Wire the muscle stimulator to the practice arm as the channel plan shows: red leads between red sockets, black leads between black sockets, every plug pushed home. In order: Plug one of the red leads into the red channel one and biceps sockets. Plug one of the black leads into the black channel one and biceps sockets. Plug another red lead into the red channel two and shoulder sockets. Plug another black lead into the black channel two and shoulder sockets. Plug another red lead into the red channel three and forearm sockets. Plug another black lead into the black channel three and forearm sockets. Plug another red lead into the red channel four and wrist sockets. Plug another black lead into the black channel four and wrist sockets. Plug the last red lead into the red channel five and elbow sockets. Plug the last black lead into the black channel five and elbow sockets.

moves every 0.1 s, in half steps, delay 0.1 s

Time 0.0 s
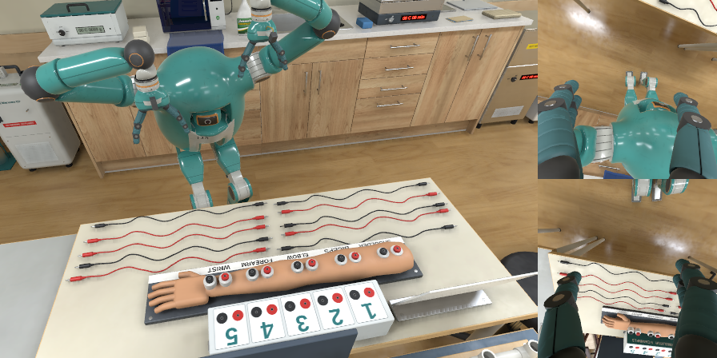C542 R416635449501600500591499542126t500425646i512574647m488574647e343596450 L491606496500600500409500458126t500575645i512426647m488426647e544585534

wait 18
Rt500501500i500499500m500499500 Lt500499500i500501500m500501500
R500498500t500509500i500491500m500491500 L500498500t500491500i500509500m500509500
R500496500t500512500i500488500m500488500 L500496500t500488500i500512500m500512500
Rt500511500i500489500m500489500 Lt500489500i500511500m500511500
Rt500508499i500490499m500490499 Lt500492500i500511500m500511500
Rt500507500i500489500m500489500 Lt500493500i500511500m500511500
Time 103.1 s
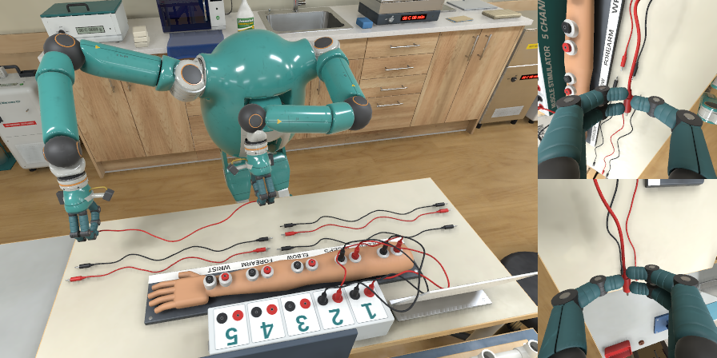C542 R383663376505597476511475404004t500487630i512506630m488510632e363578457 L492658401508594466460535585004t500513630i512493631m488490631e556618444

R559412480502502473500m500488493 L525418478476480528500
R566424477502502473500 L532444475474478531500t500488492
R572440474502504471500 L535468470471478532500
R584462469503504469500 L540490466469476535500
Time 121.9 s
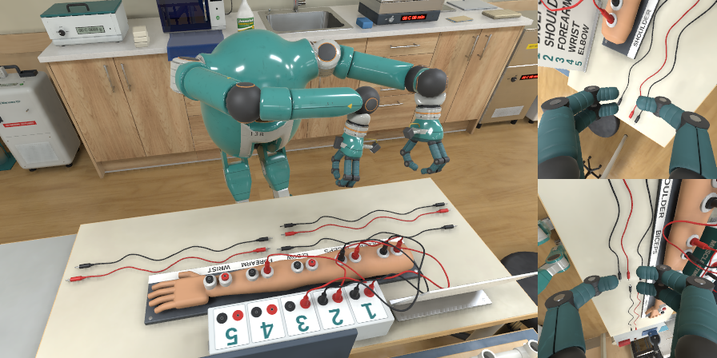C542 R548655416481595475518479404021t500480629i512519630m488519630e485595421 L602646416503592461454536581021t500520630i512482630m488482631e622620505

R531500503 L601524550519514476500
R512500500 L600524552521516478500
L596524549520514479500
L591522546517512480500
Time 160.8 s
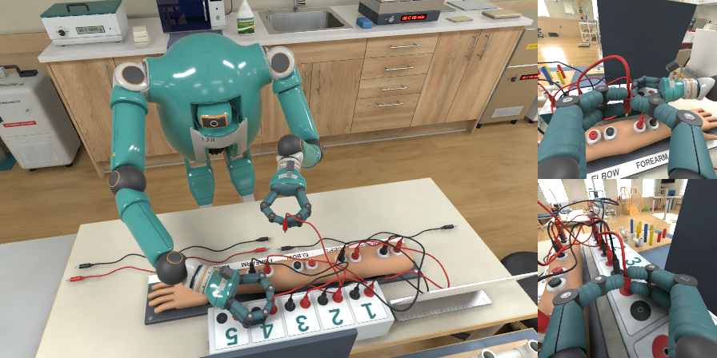C542 R498669330594522475474501404003t500488630i512507631m488510632e400647406 L505643366491522403400499509004t500512629i512492630m488489631e533677478

Rt500492501i500512500m500509499
Rt500491501i500511501m500509500
Rt500496500i500505501m500504501
R498504499t500499499i500501500
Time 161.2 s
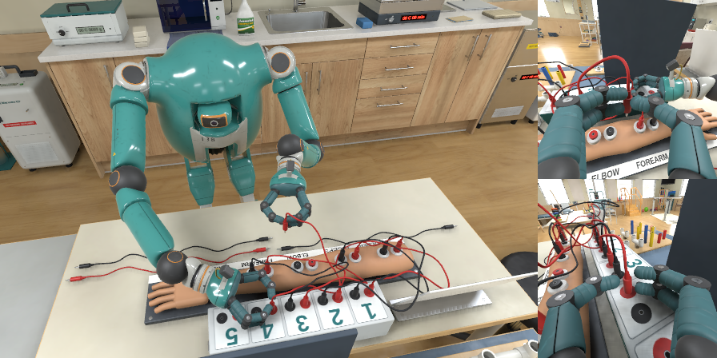C542 R499668331594522475474501404019t500481630i512518630m488518630e401647406 L505643366491522403400499509004t500512629i512492630m488489631e533677478

L500502500
hold
R499502502
R497502501
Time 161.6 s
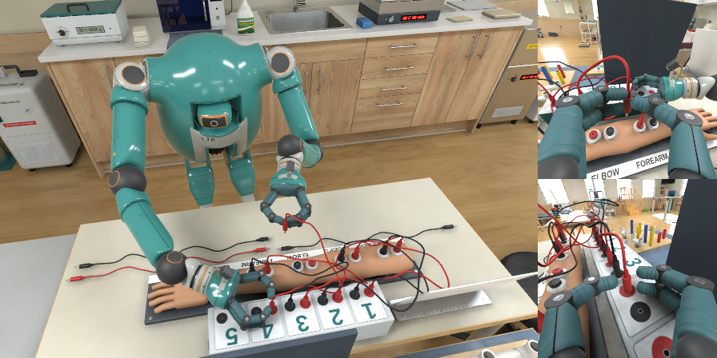C542 R498668330594522475474501404022t500480629i512519631m488519631e401647406 L505643366491522403400499509004t500512629i512492630m488489631e533677478

R492500502e486496496
R484492504
R474480508
R469462509
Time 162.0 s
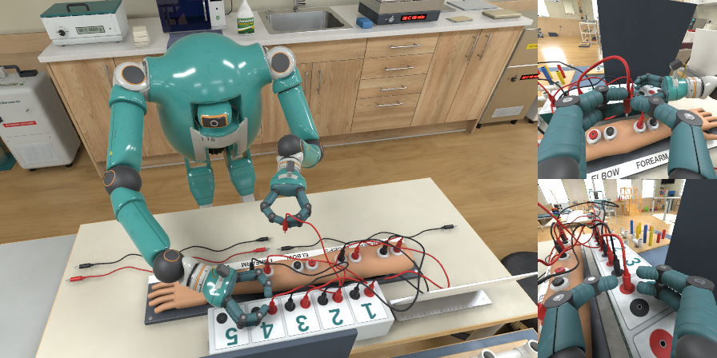C542 R496667331594522474474501404022t500480629i512519631m488519631e397647406 L505643366491522403400499509004t500512629i512492630m488489631e533677478

R466440510501500503500 L497500501
R461426514500498507500 L488500497
R453422516499498513500 L475502492
R436430520499498521500 L452504482
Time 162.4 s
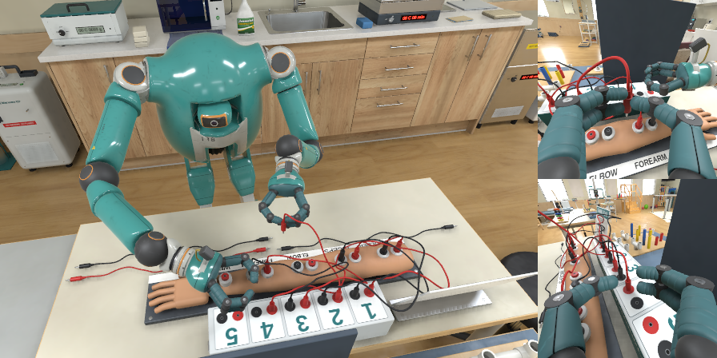C542 R488654333593526475474500403022t500480629i512519631m488519631e384641403 L503643366491522403400499509004t500512629i512492630m488489631e532677478

R419442525498496529500e411408492 L430506473e452500471
R407458530499496537500e414406503 L414506468
R401470531499494539500e425414511 L406510466
R398482534498494541500 L407518469
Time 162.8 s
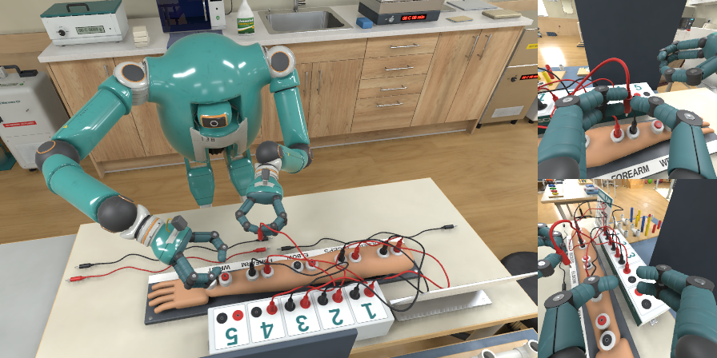C542 R470643339586546476477492403022t500480629i512519631m488519631e366623402 L488645360491522403400499509004t500512629i512492630m488489631e522677472

R396490535499494544500 L414530471
R396494535498494546500 L430542476
R396496535498494546500 L448554482
R395498534498494546500 L467556489500502500500e479508511
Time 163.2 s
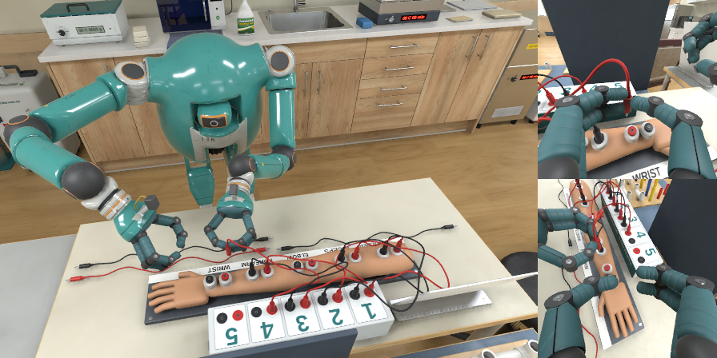C542 R447641346568570478484484403022t500480629i512519631m488519631e352608407 L471652354492522403400499509004t500512629i512492630m488489631e508676468

R396494535498494546500 L480546495e491508511
R405496533499494544500 L492530498e498506508
R417498529499496539500 L498516499
R438498521499496528500
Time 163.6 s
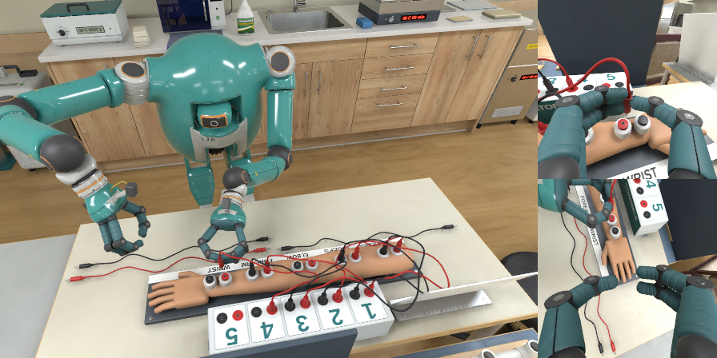C542 R425641354543588478494478403022t500480629i512519631m488519631e343599413 L467660353491522403400499509004t500512629i512492630m488489631e504678471

R461500514498498518500
R482500506499498509500 L500500500
hold
hold
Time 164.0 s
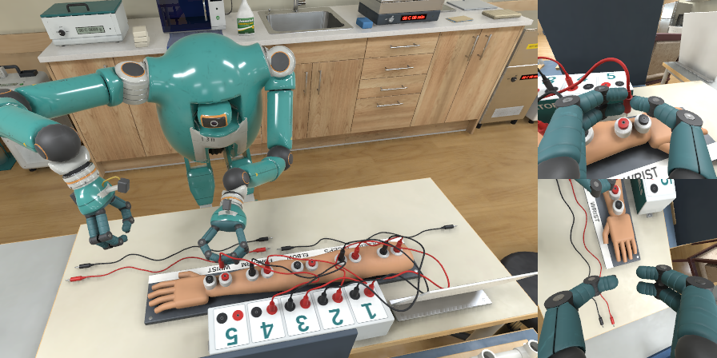C542 R418641356533592478499477403022t500480629i512519631m488519631e340596416 L468661352491522403400499509004t500512629i512492630m488489631e504678471

hold
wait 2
L500506500
L503512499
L504520498499498502500
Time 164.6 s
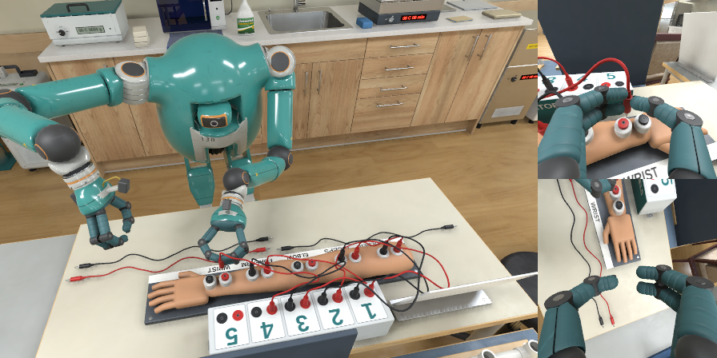C542 R418641356533592478499477403022t500480629i512519631m488519631e341596416 L468661352491522403400499509004t500512629i512492630m488489631e504678471

L505522499
L504520498
L502516497
L501516498
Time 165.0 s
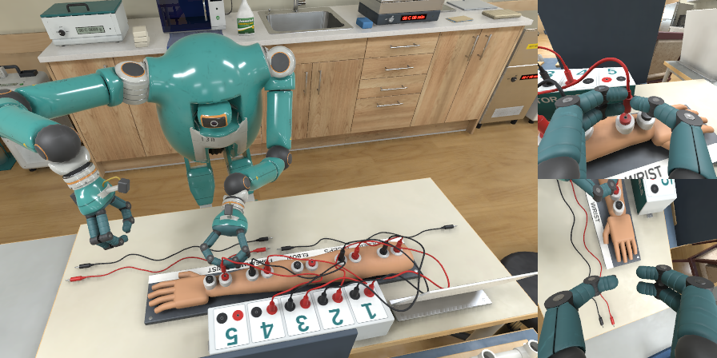C542 R418641356533592478499477403022t500480629i512519631m488519631e341596416 L468665352491521403400499509004t500512629i512492630m488489631e504679473

L500516500
L500514500
L500516500
hold
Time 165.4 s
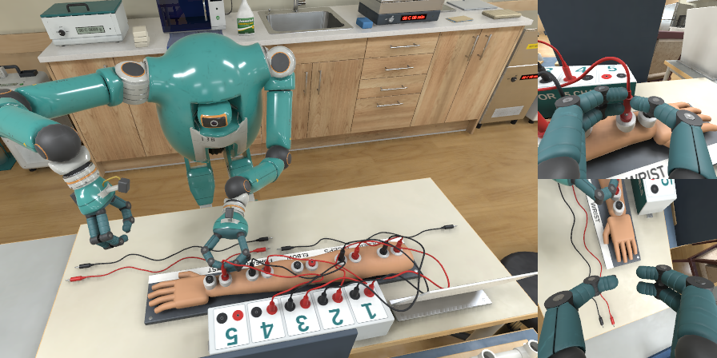C542 R418641356533592478499477403022t500480629i512519631m488519631e341596416 L469667352491521403400499509004t500512629i512493630m488489631e503680474

hold
hold
L501512498t500482487i500514491m500517490
L501516498t500480485i500516490m500519488
L500524500t500479484i500517489m500520488
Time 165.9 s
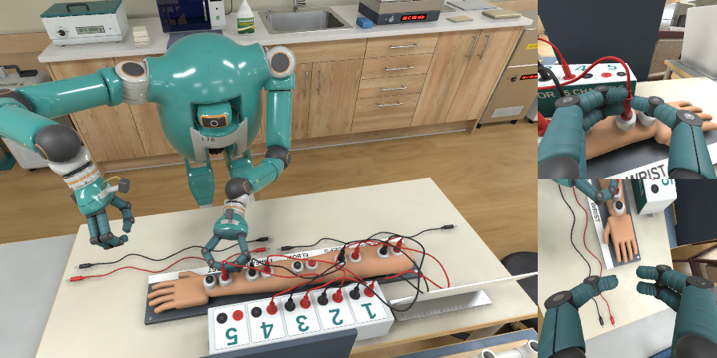C542 R418641356533592478499477403022t500480629i512519631m488519631e341596416 L469668352491521403400499509004t500512629i512493630m488489631e503680474

L500530500
L501536498504498500500e501504505
L501538498
L503534499
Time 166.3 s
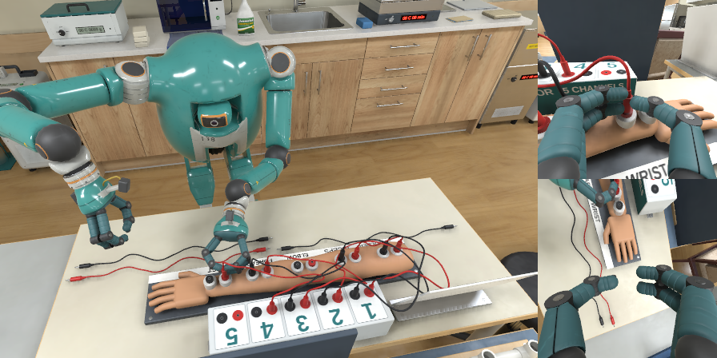C542 R418641356533592478499477403022t500480629i512519631m488519631e341596416 L468670352491520402400499509004t500512630i512493631m488489631e503681474

hold
L503536499
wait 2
L500526500504500500500
L500518500503500499500
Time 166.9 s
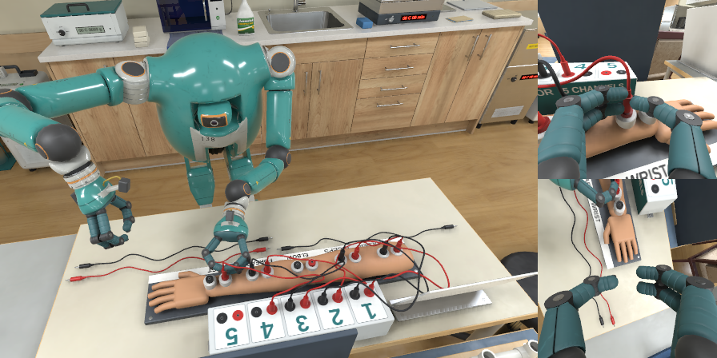C542 R418641356533592478499477403022t500480629i512519631m488519631e341596416 L468670352491519402400499509004t500512630i512493631m488489631e503681474

L500508500501498498500
L500500500500498500500
L500498500
R500500500
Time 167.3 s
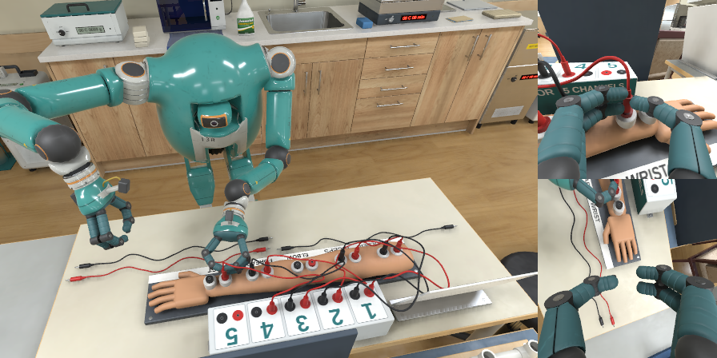C542 R418641356533592478499477403022t500480629i512519631m488519631e341596416 L468670352492520402400499508004t500512630i512493631m488489632e503681475

Lt500481486i500515490m500519489
Lt500484489i500513492m500516491
R497502501
R488502504500500504500 Lt500489492i500507494m500510493
R473502509501500510500 L498500499t500499497i500497498m500500497
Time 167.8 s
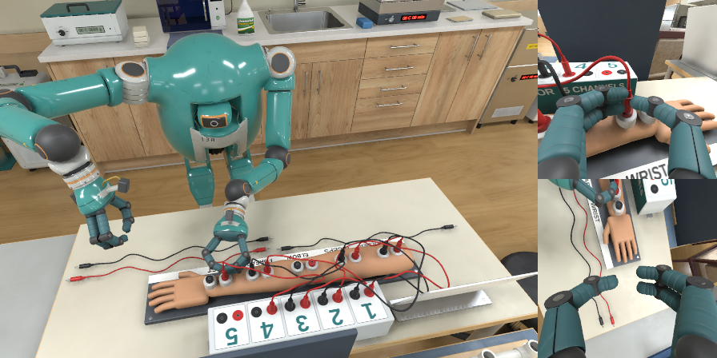C542 R418641356533592478499477403022t500480629i512519631m488519631e340596416 L469670352492520402400499508004t500512630i512493631m488490632e502681475

R449500518500498519500 Lt500507500i500489500m500493499
R426500525498496527500 Lt500508500i500488500m500491499
R411504530497496531500 L501498503t500508501
R407510533500498535500 L501494505t500504500i500496500m500496500
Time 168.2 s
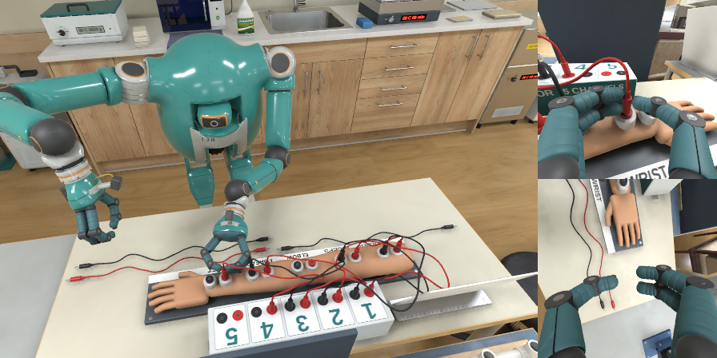C542 R407641359522595477503476403022t500480629i512519631m488519631e337594420 L468669352492519402400499508015t500517630i512485630m488485630e502681475

R414526530499496532500 L501474510t500501499
R423544526499496528500 L502450513
R434568523500498523500 L505426515505502496500t500499500e521484473
R445586520500498519500 L508412517509506489500e535472458
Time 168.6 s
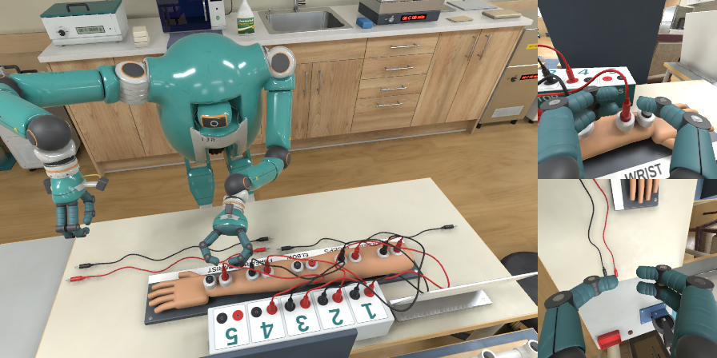C542 R388646365500597476511476404022t500480629i512519631m488519631e330591427 L469664354492519402400499508022t500520629i512481630m488481630e503680474

R452594517500498516500 L514414520516512482500e546460448
R455596517499498513500 L517426527523516474500e552450442
R457590516499498513500 L520444533529522468500
R461578514500500512500 L522462537533524466500
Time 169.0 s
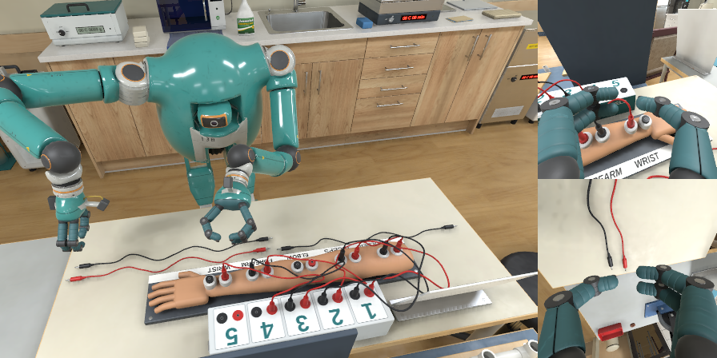C542 R377666369488596475515477404022t500480629i512519631m488519631e327593431 L471646359488531406402510516021t500519629i512481630m488481630e512673464

R472558511499500509500 L522478537534524464500
R481536507 L520492536533526461500
R491518504 L521496534533526461500
L520498533534524464500
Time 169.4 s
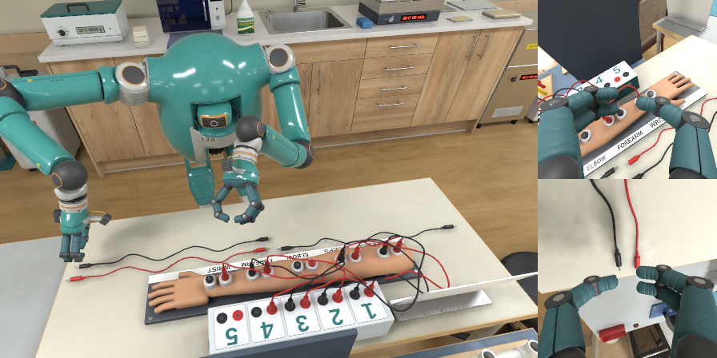C542 R370679372482595475517478404022t500480629i512519631m488519631e327596431 L475641367484556419412529538021t500519629i512481630m488481630e522661454

L520498533534524464500e522438464
L520500533535524463500e520436468
L519512535535524463500e527436474
L518528536534526464500e536438482
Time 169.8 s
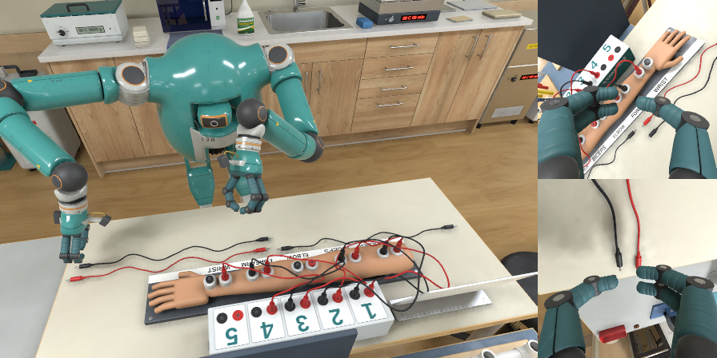C542 R370679372482595475517478404022t500480629i512519631m488519631e326596431 L480641375489578438431539561021t500519629i512481630m488481630e527648447

L521556539531524465500e546448493
L521578539531524465500e548454499
L522596541533524466500e542454500
L522602541533524466500e532450498
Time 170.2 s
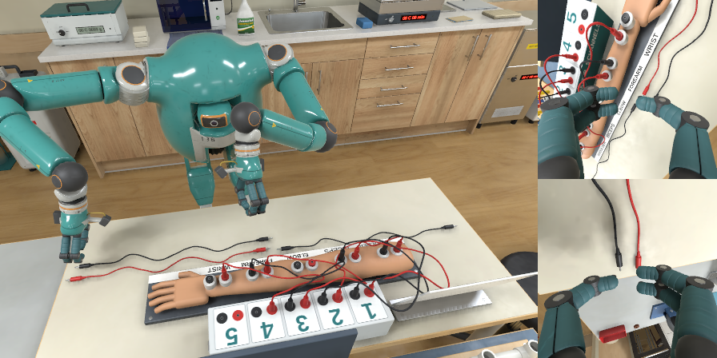C542 R370679372482595475517478404022t500480629i512519631m488519631e326597431 L484653383503591459454538580021t500519629i512481630m488481630e536637445

L521598539530522467500e518452494
L518588536527520472500e505460491
L514566527520514479500e497482493
L508542517513510487500e493500496
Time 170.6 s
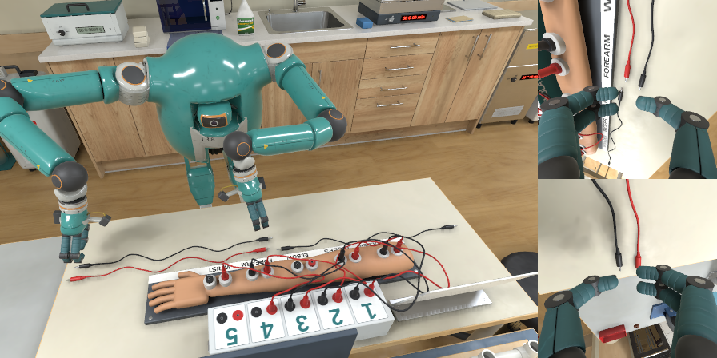C542 R370679372482595475517478404022t500480629i512519631m488519631e327596431 L489674392521595478476527593021t500519629i512481630m488481630e540627444

L502522508
hold
L500498500500500500500
hold
